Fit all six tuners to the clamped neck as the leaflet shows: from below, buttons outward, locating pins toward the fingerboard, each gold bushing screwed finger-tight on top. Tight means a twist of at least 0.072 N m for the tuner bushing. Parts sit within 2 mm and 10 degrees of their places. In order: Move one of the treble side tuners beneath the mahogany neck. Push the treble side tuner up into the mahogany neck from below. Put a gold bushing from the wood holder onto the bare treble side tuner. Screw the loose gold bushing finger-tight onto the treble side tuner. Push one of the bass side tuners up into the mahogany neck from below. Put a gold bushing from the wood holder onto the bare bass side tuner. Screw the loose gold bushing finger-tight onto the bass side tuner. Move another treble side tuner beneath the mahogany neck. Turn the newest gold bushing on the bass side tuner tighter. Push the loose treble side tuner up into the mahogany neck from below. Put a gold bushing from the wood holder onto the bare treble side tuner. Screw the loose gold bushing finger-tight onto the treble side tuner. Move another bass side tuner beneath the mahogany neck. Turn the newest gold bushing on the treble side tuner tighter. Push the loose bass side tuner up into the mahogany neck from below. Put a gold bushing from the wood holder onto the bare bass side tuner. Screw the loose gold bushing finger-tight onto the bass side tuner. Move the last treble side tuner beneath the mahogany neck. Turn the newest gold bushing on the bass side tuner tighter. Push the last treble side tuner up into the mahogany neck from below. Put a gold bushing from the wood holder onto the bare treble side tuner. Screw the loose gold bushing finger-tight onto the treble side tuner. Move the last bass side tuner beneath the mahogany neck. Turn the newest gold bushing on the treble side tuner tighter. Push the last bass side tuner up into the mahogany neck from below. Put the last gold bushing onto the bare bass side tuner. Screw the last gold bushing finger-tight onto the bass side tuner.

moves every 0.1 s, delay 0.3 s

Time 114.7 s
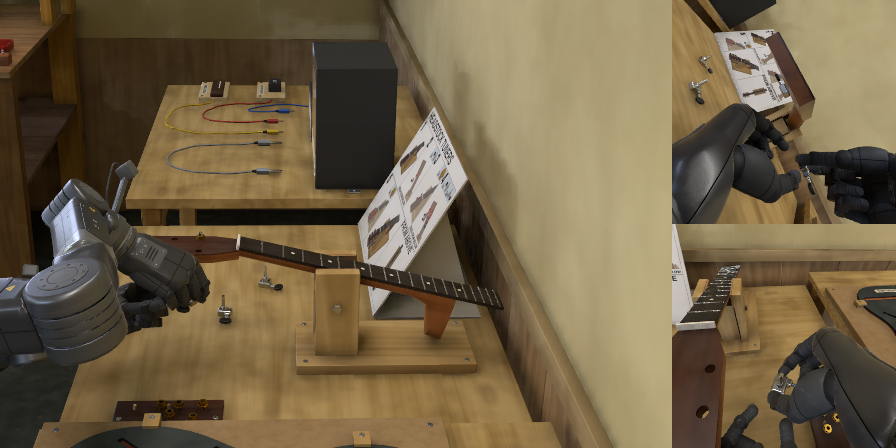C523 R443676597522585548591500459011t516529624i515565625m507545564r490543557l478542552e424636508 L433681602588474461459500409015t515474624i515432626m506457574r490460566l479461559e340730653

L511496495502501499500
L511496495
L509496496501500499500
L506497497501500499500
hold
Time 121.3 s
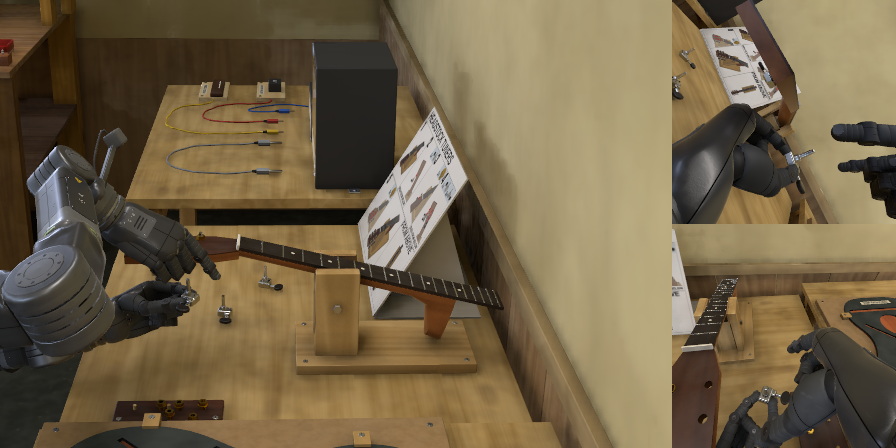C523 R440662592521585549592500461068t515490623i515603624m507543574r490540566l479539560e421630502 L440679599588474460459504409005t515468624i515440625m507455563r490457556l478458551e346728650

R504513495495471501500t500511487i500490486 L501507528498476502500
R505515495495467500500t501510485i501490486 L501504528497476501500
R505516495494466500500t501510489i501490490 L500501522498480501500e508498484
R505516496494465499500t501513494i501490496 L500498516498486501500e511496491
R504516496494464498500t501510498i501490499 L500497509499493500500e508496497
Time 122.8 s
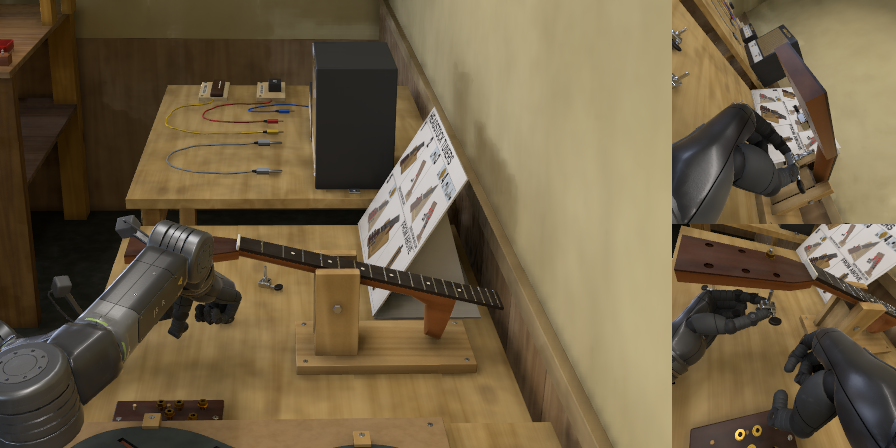C523 R445684585475596513545500589012t517527606i517566608m507543574r490540566l479539560e416650485 L441682616597476503503500400005t515467624i515440626m507455563r490457556l478458551e349728640

R501517496500464493500i500501500
R501517495501465493500i500501500
R501517494501464493500e509508520
R501516494502465493500
R501516495502465494500
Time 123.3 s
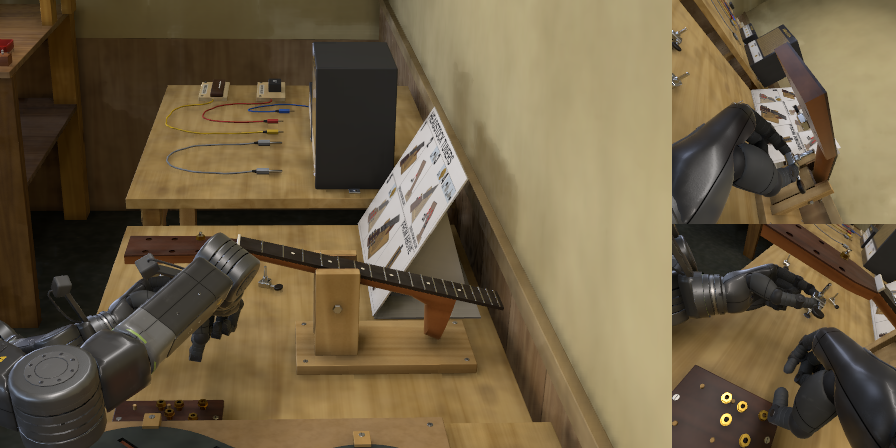C523 R447694582483599498481499598010t517529606i518565607m507543574r490540566l479539560e422657495 L441682616597475503503499400005t515467624i515440626m507455563r490457556l478458551e349728640

R501517495503464494500
R502516495504465495500
R501516494504468496500e505505518
R501512495504473496500
R500509496503480497500
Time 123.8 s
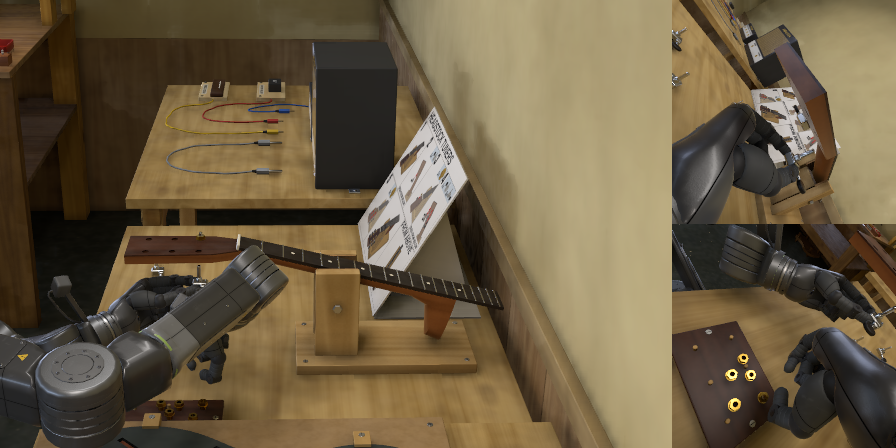C523 R448701579495600496434499575010t517529606i518565608m507543574r490540566l479539560e425661503 L441682616597475503503499400005t515467624i515440626m507455563r490457556l478458551e349728640

R500505498502486498500 L498499500
R500502499500493499500
hold
hold
R498499501
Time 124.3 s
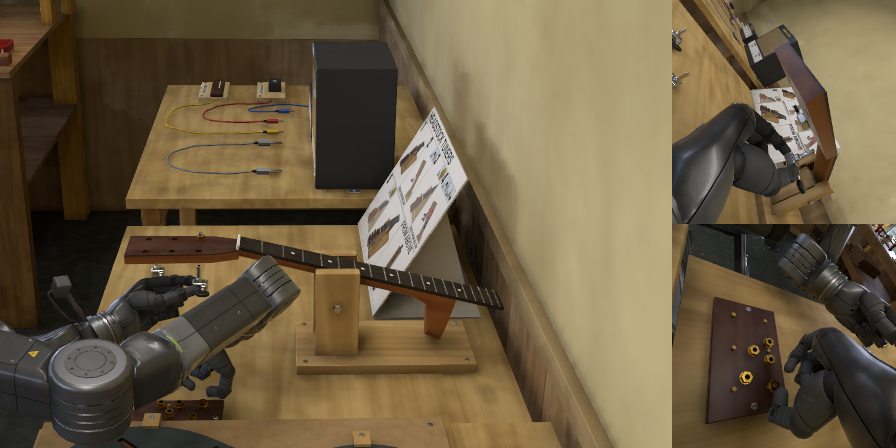C523 R449707577500600501411500545010t517529606i518565608m507543574r490540566l479539560e426663509 L441682616597475503503500400005t515467624i515440626m507455563r490457556l478458551e349728640

hold
hold
L499499501
L500499502
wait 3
R499500500 L498498501500501500500
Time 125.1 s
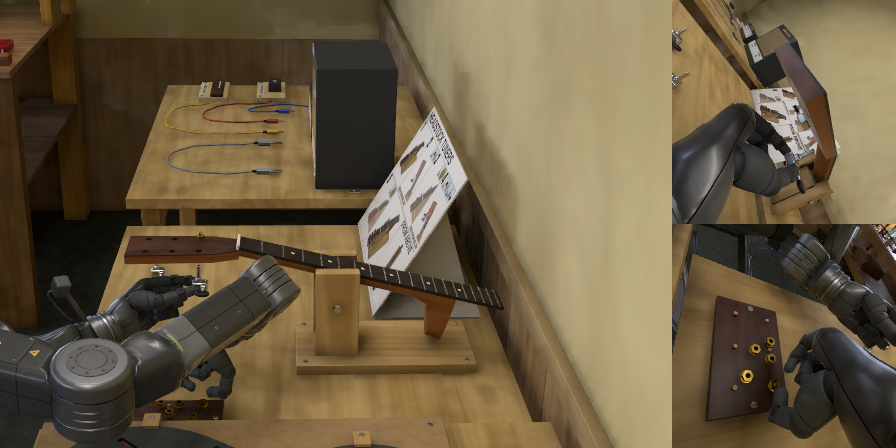C523 R449707577500600500411500545010t517529606i518565608m507543574r490540566l479539560e426663510 L441682616597475503503499400005t515467624i515440626m507455563r490457556l478458551e349728640

R499503500 L498497502500503499500
R499506500 L498496502
R499508501 L499496501
R500507501 L500496500500501499500
R500506501t500502500i500497500
Rt500505500i500495500 L499497501500500499500
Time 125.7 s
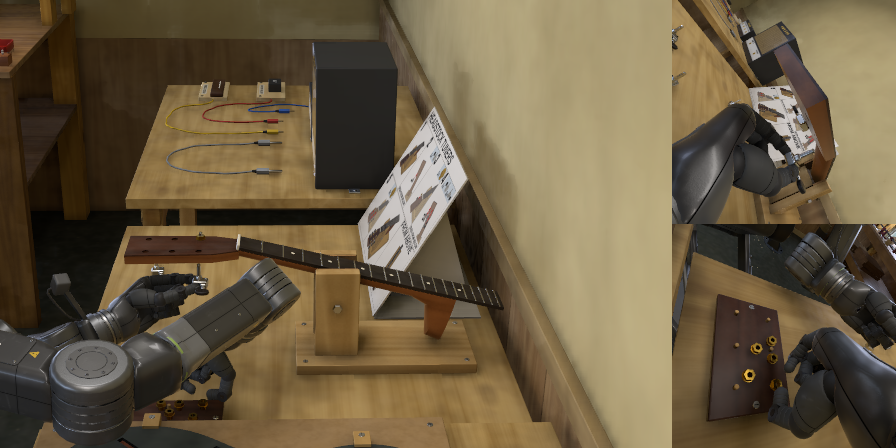C523 R449709577500600500411500545010t517529606i518565608m507543574r490540566l479539560e426664510 L441681617597475501501500400005t515467624i515440626m507455563r490457556l478458551e348728641

L498496501
Ri501495500 L499496501500500499500
Ri500495500 L499496501500500499500
Rt500501500i500495500 L500497501
Rt500498500i500499500 L499496500500500499500
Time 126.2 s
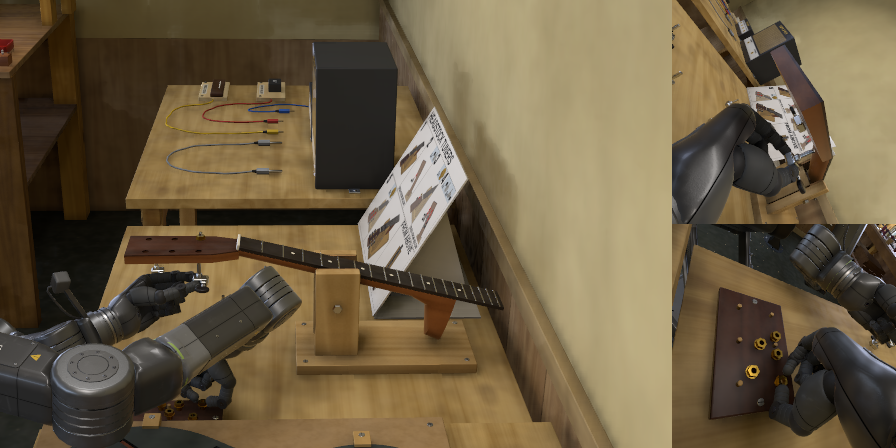C523 R450711577500600500411500545003t517534606i518560608m507543574r490540566l479539560e426665510 L441680616596474500500500400005t515467624i515440626m507455563r490457556l478458551e349728641

Rt501501499i501498498m500500499r500500499l500500499 L499497500
Rt501503498i501498498m500500497r500500497l501501498 L499497500500500499500
Rt500504498i500497498l501500497 L499498501
R498499500t500504499i500496499m500500497r500500497l501500497
Ri501495498m500500497r500500497l500500498
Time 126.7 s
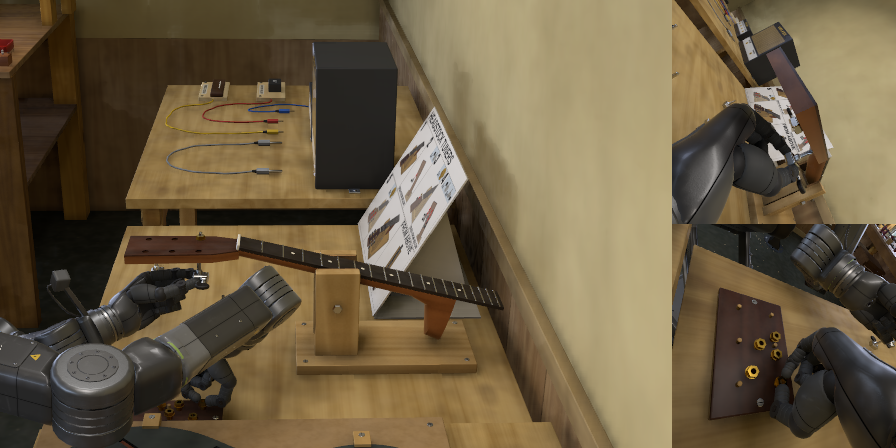C523 R450711577500600500411500545002t517533606i519557608m507543574r490540566l478539559e426665510 L442679616596473500500500400005t515467624i515440626m507455563r490457556l478458551e349728641

Rt500505498i501494498m500500497l500501498
Rt500506497i501494497m500500497r500501498l500501498
R499499500
R499497500t501508496i502492496m500500497r499501498l500501498 L499498501
R499495501 L499496501
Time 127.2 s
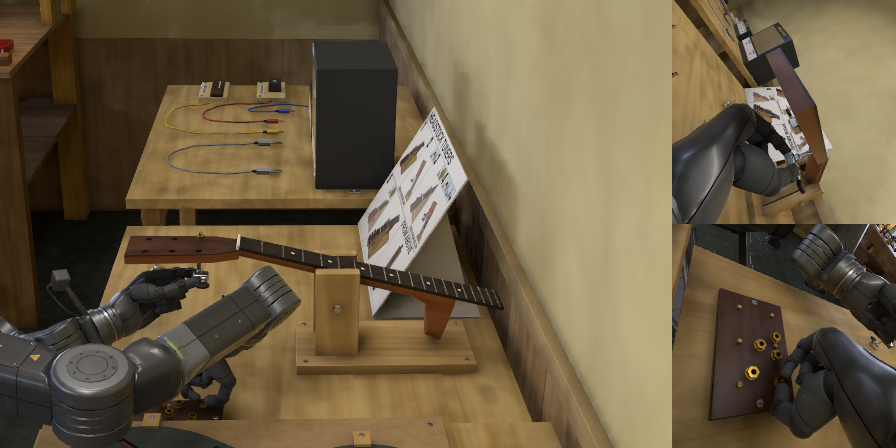C523 R449711577500600500411500545001t518534606i519557608m507543569r491540561l479539555e426665510 L442679617596472500500500400005t515467624i515440626m507455563r490457556l478458551e349728641

R499493501m500501497r500501497l500501498 L499494500
R499491501 L498494500
R499491501 L498494500
R498486503m500501499r499501499l500501499 L499494501
R497478506 L499494501
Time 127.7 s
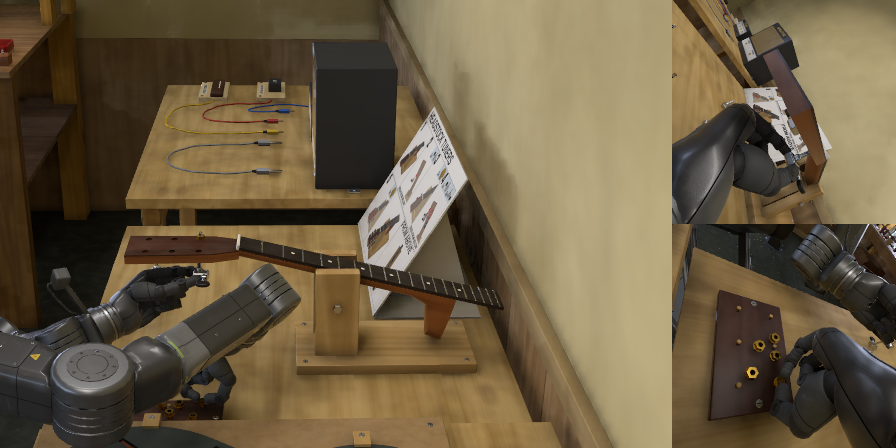C523 R449710577500600500411500545001t518534606i520556608m507544565r490541558l478541553e426664510 L442678617596472500500500400005t515467624i515440626m507455563r490457556l478458551e350727641

R495466510e503483507 L499494501
R494456516e504478512 L499494501
R495448522e505474519 L499493501
R498445527500501500500e505474526 L499494501
R500445532500502500500e504473533 L499494500e506497503
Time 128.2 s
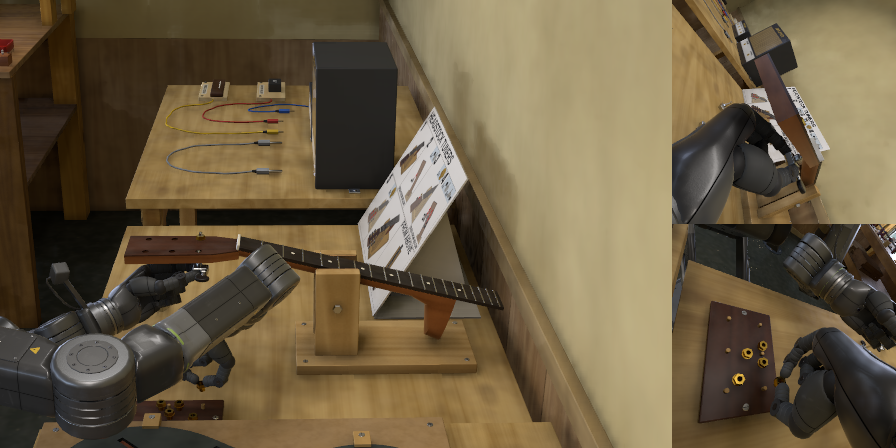C523 R449702579500600500411500545001t518534606i520556608m507545563r490543556l478542551e427661511 L442675616596472500500500400005t515467624i515440626m507455563r490457556l478458551e351727641

R501448536500503500500e502472539 L499493501e508495506
R499453542500503500500e500472545 L499494501e509494508
R496459547500504500500e497474549 L499496501e508495507
R493465548500504500500e494477549 Le507496506
R491471546500504500500e491480546 L498496501
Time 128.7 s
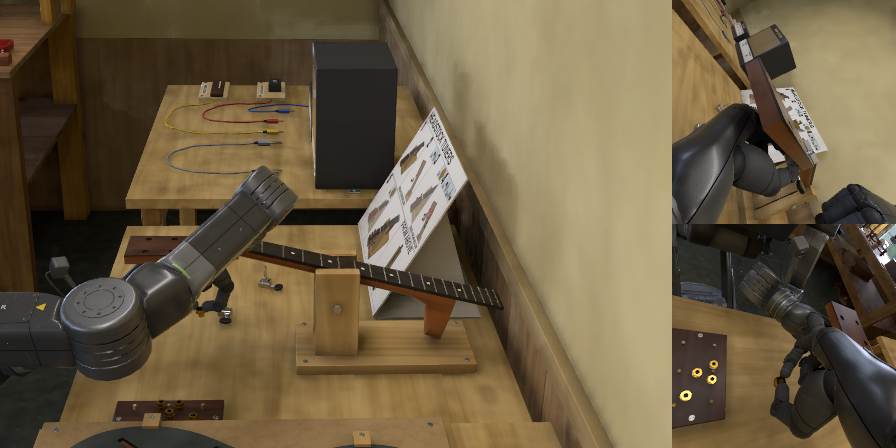C523 R448676592500600500412500547001t518534606i520556608m507545563r489543556l478542551e429648524 L442673616596472500500500400005t515468624i516440626m507455563r490457556l478458551e353726641

R490479537500503499500
R491486526500502499500
R494491515
R497496506500501500500
hold
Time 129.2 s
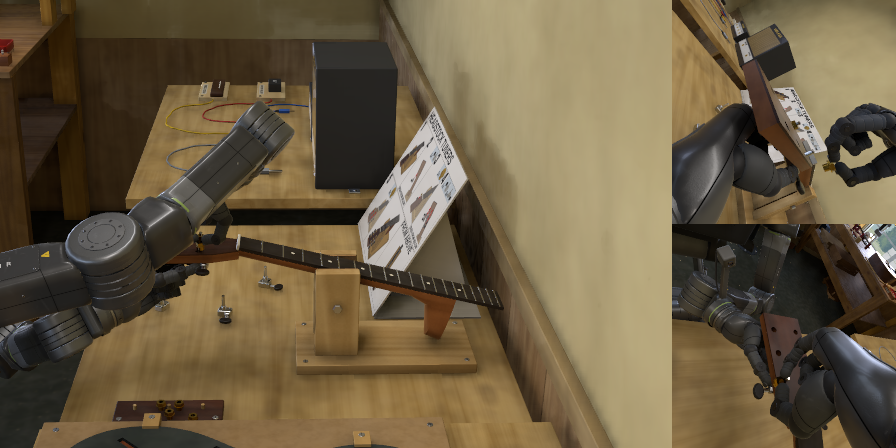C523 R446661613499600500415499552001t518534606i520556608m507545563r489543556l478542551e426637546 L442673616596473500500500400005t514468625i516441625m507455563r490457556l478458551e355725643

hold
R498501500
R498502501 Lt505481493i503518493
R499504501
R499505501
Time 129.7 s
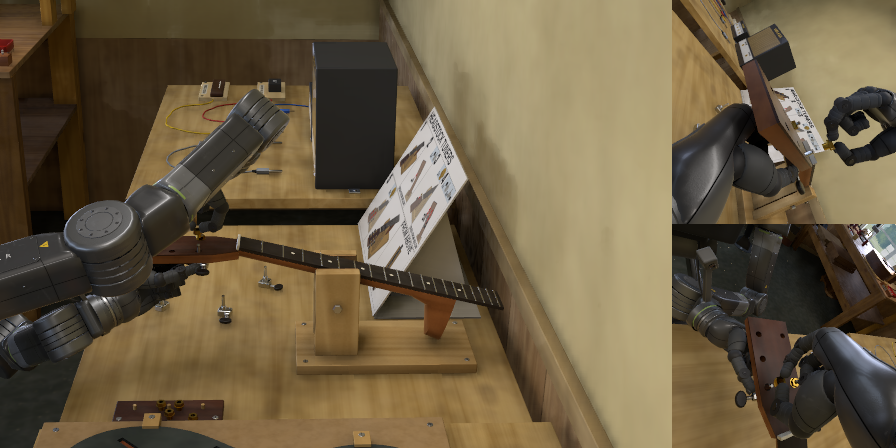C523 R444659617500600500416500554001t518534606i520556608m507545563r489543556l478542551e424635550 L442673616596473500500500400005t514468624i516441626m507455563r490457556l478458551e355725643

R498506500
R498505500
R498505500
R498505500
R499506500
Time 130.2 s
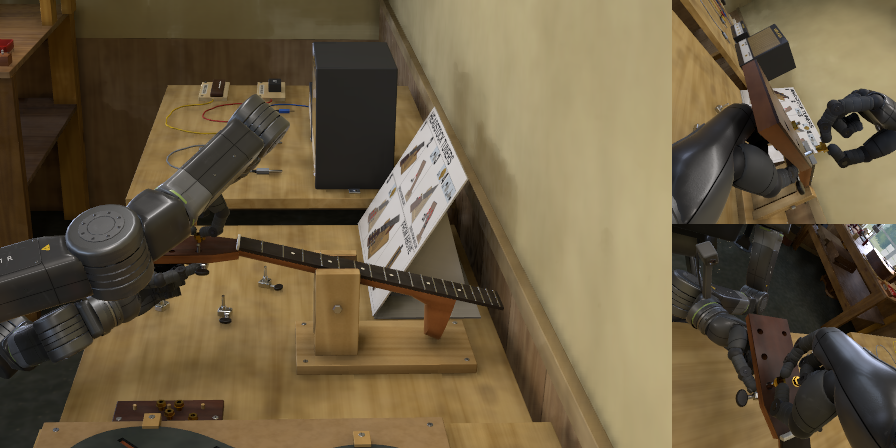C523 R444661617500600500416500554001t518534606i520556608m507545563r489543556l478542551e425637549 L442673617596472500500500400005t514468624i516441625m507455563r490457556l478458551e355725643

R499505500
R498505501
R498505500
R498504500t502508496i500492495
R499503500500504500500
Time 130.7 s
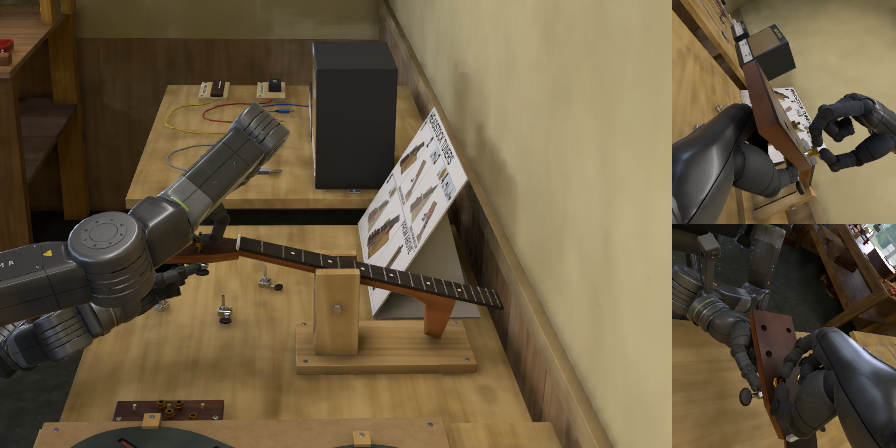C523 R444665617500600500416500554001t518534606i520556608m507545563r489543556l478542551e425639548 L442673617596472500500500400005t514468624i516441625m507455563r490457556l478458551e355724643

R499501500500523499500e505502471
R500500499500545499500
R500500498500559500500e504496436
R500500498501561500500
R499500498501560500500e493478451 Lt506481493
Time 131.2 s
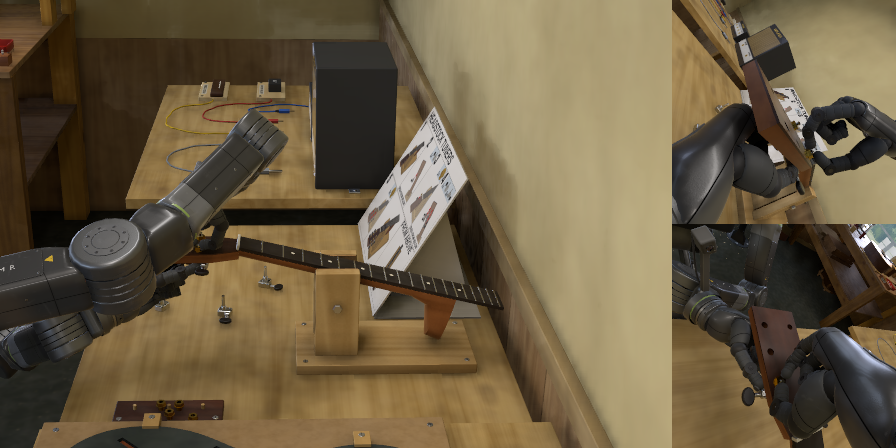C523 R445666617500600500421500562002t519534606i519556608m507545563r489543556l478542551e427640544 L442673617596472500500500400005t514468624i516441625m507455563r490457556l478458551e355724643

R498500499501557500500
R498500499501555500500
R498500499501553500500e487464493
R498500499500553500500 L499497501
R497500500500555500500
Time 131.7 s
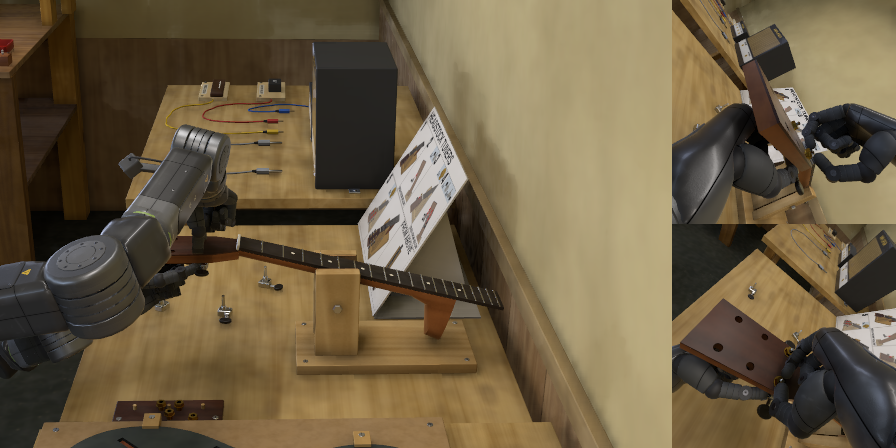C523 R445666616500600499507501600002t519534606i519556608m507545563r489543556l478542551e426633519 L442673616596472500500500400005t514468624i516441625m507455563r490457556l478458551e355725644

R497500500500556499500
R497500500500558499500e487470540
R497500500499561499500
R497500500499563500500e484478558
R497500501499558500500 Lt506481494
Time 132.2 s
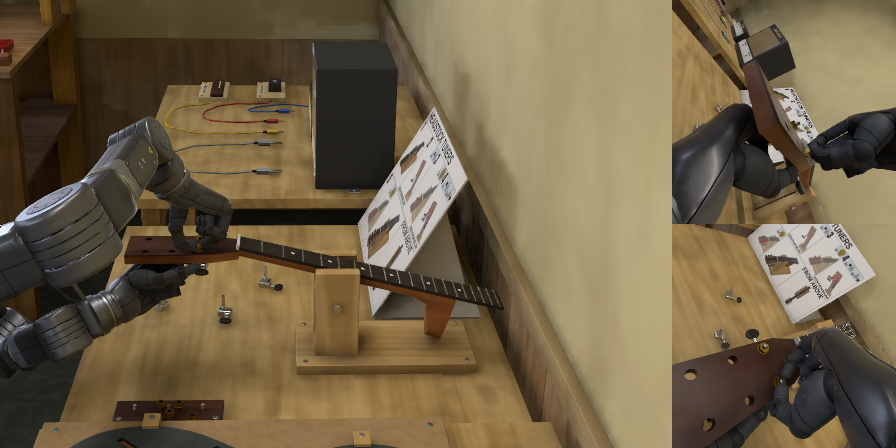C523 R445666615499600501587500549002t518534606i519556608m507545563r489543556l478542551e418614526 L442672616596472500500500400005t514468624i516441625m507455563r490457556l478458551e355725644

R497499501499539499500
Rt501506497i501495497
Rt500502499i500498499
R499500501t500499500i500501500
Rt501498500
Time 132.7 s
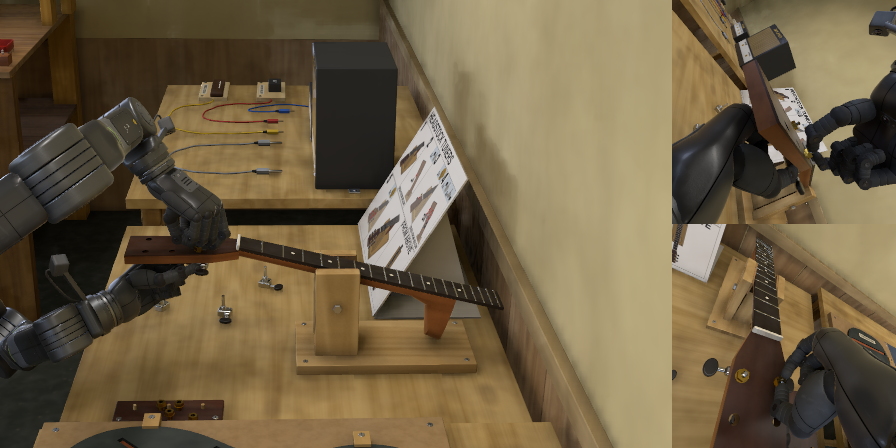C523 R444666615500600501594500467002t518534606i518556608m507545563r489543556l478542551e413608545 L442673617596472500500500400005t515468624i516441625m507455563r490457556l478458551e355724643

Rt501497501i500502500
Rt501497500i500503500
Rt500498500i499505500m500499503r500499502l500499501
Rt499500500m500499506r500499504l501498505
Rm500500506l500499503
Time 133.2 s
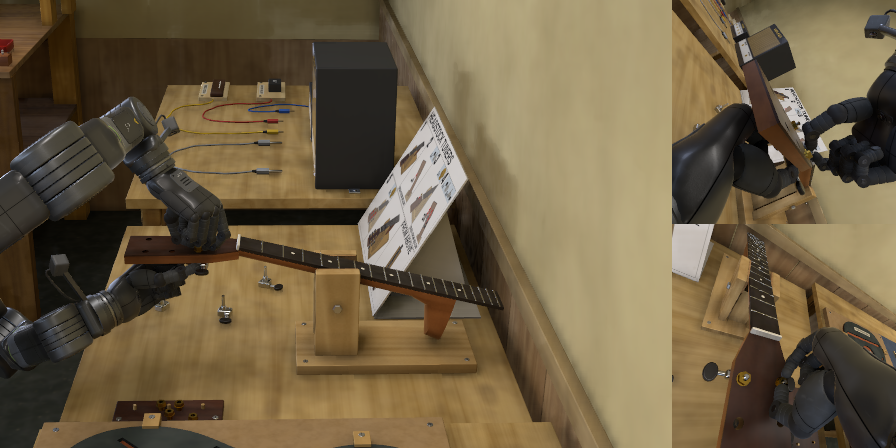C523 R444667615500600500594500467004t518532606i518558608m507545563r489543556l478542551e413608545 L442672617596472500500500400005t514468624i516441625m507455563r490457556l478458551e355724644

R498498500m499500506r500499506l501498505
Rm499499505
R498498500m500499504r500499504
Rm500500502r500500502l500500502 Lt507480494i503517494
Rm500500501r500500502
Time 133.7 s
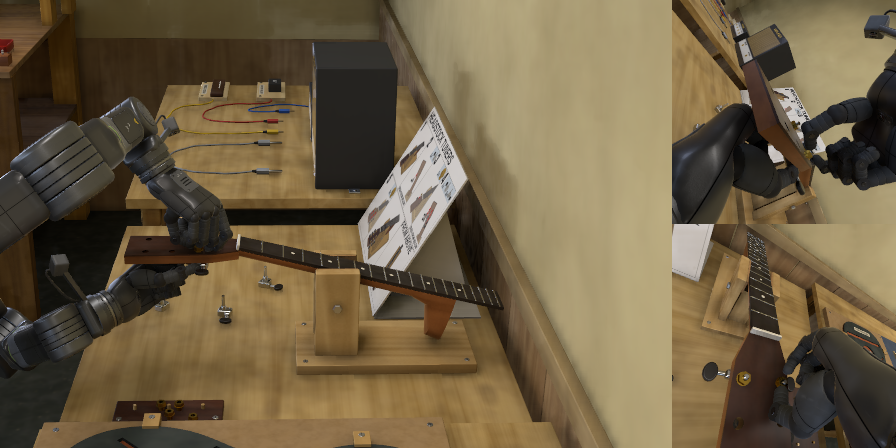C523 R444667615500600500594500467008t517531607i518563608m506544570r490541561l478540555e413608545 L442672617596472500500500400005t514468624i516441625m507455563r490457556l478458551e355724644

Rm500500501
hold
R499499500500485500500
R500499500500461500500e509505464
R500499500500442500500
R500499500500436500500e516522443
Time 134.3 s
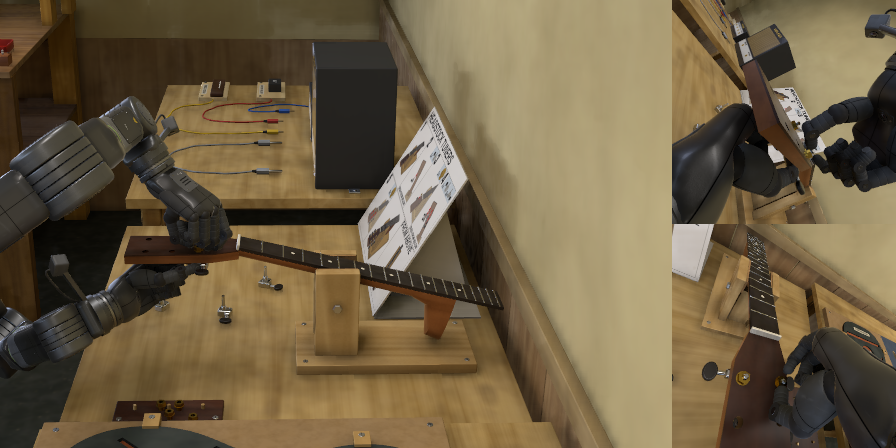C523 R444666616500600500596500472007t517531607i518563608m506543574r490540566l478539559e413608544 L442673617596472500500500400005t515468624i516441626m507455563r490457556l478458551e355724644

R499498501501437500500
R499498501501441500500e513530460
R499499502501444500500
R499499502501446500500
R499499503501447500500e516546497
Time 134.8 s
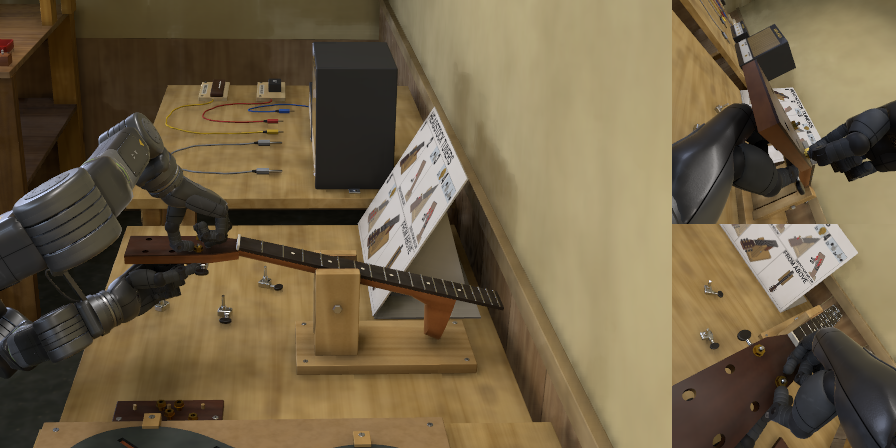C523 R445666616500600500582501557007t517531607i518563608m506543574r490540566l478539559e419615524 L442673616596472500500500400005t515468624i516441626m507455563r490457556l478458551e355724644

R499498503501446500500e519560513
R498499502500443500500e517560529
R498500501500439500500
R497500502500437500500
R497499503500435500500t500505500i501495500
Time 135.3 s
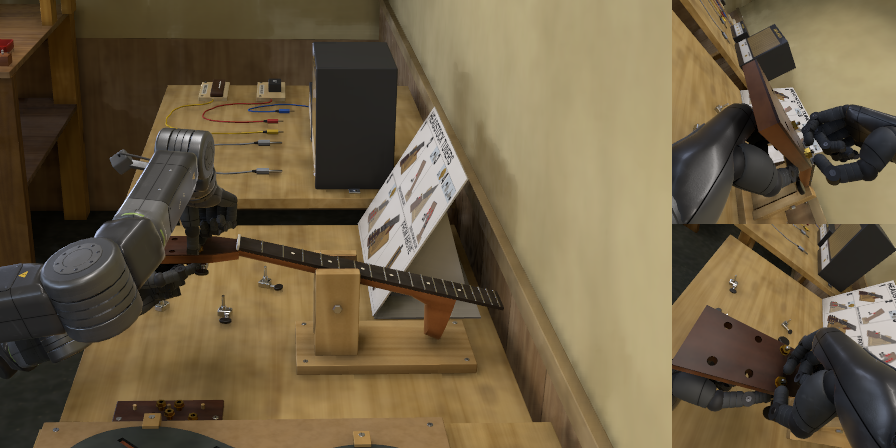C523 R445666616500600500506500600007t517531607i518563608m506543574r490540566l478539559e426634519 L442673616596472500500500400005t515468624i516441626m507455563r490457556l478458551e355725644

R496499502500434499500
R496498501500448500500i501495500e486486560
R496498501499471500500t500498499i500499499e489486536
Rt501504496i501494496m500500499r500500499l501500499e494489514
Rt501504497i501495497m500500497r500500497l501500498
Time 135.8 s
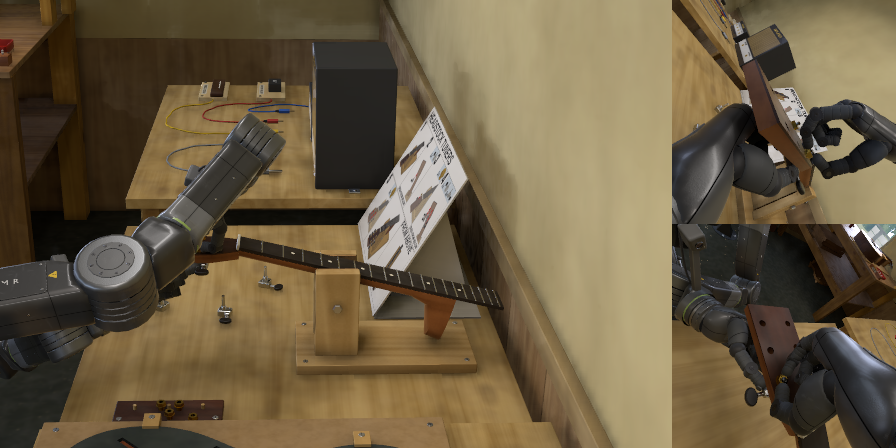C523 R445667617500600501416499555002t517535607i518559608m506543574r490540566l478539559e427645544 L442673616596472500500500400005t515468624i516441626m507455563r490457556l478458551e355725643

R499498499500513499500t500503499i500497499
R500499499500536499500t500503499i500496498m500500497r500500497l500501498e511505456
R500499498500556499500t500505498i501495498
R500499498500564500500m500500498r500501498
R500499499500564500500t500506498i501494497l500500499
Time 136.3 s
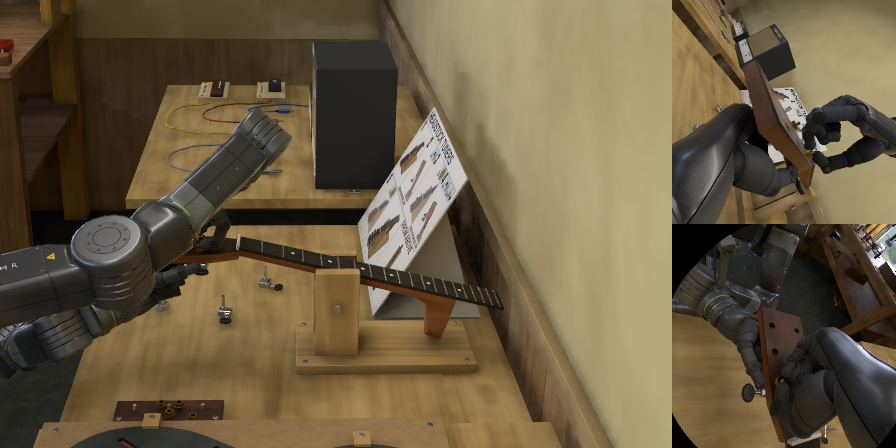C523 R444667617500600500414500550001t518534606i519557607m506543571r490540564l479539557e425641551 L442673617596472500500500400005t515468625i516441626m507455563r490457556l478458551e355725644

R500499499501561500500
R499499499501558500500t501507497i501492496m500500499r500500499
R499499499501556500500
R498499499500555500500t501508496i502491495m500501499r500500499l501500499
R498499499500555500500e492469503 Lt508481493
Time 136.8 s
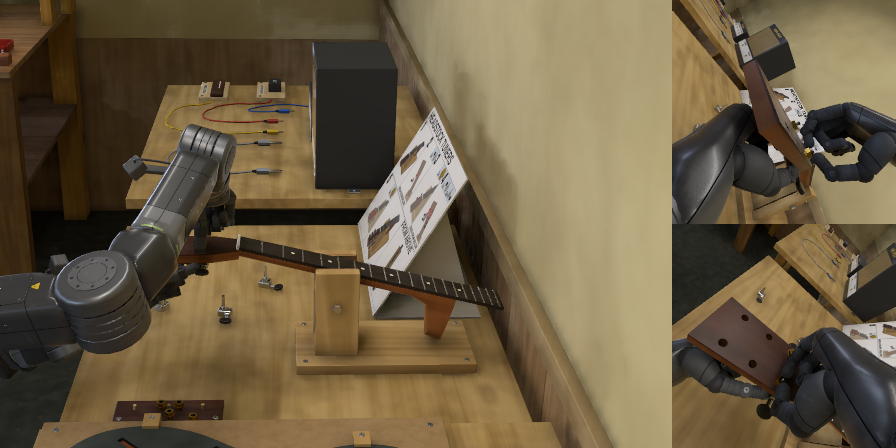C523 R445667616500600500498500600001t518535606i518558608m506543569r490541561l478540556e428641523 L442673616596472500500500400005t515468624i516441626m507455563r490457556l478458551e355725644

R498499499500556499500t501509495i502489494m500500499r500501498l500501499
R497499499500558499500
R497499499499562499500t501511495i502488494m500500498l500500499e491471542
R497499499499564500500e487469552
R497499500499565500500t501512494i503487493r500500499
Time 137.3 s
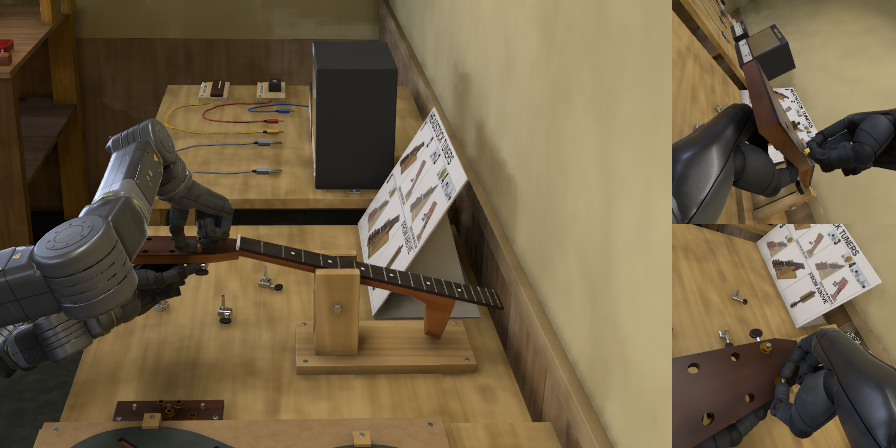C523 R445667616499600500579500562001t518535606i518557608m506544568r490542560l478541554e424628520 L442673616596472500500500400005t515468624i516441626m507455563r490457556l478458551e355724644

R497499500499553499500e488486548
R498499500499530499500t501514492i503487491m500500499l500501499
Rt501507497i502493496l500500499
Rt501500500i500499500m500500501l500500501
Rt500499500i500501500m500500501l500499501
